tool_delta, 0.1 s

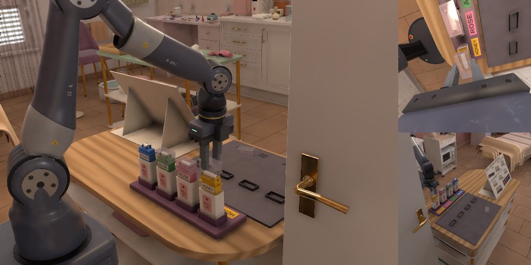R 6 456 916, -6 100 7, 73 0 69, 29. Base. Camera 647, -2 38 93, 100 5 0

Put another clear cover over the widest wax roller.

R498499510500500500471 B500500500
